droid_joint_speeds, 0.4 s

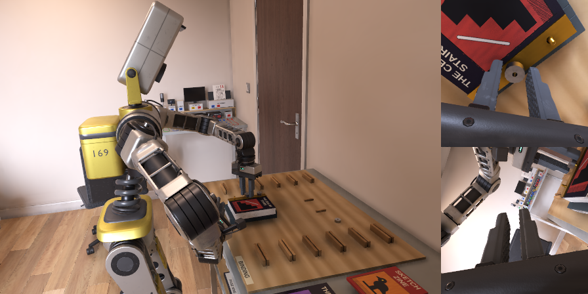R joints 59 68 -127 117 -137 -56 -129, 270 -113 148, 32 93 19, 57 -3 -82, 13. L joints 71 27 -86 100 -108 88 109, 412 68 88, 0 0 -100, -58 81 0, 29. Torso joints 467. Base. Camera 112 -1045 604, 17 95 -27, 98 -20 -5

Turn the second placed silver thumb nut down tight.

[0.00, 0.00, 0.00, 0.00, 0.00, 0.00, 0.00, 0.88, 0.01, 0.00, -0.02, 0.00, 0.01, -0.01, -0.17, 0.74, 0.000, 0.000, 0.000, 0.000]
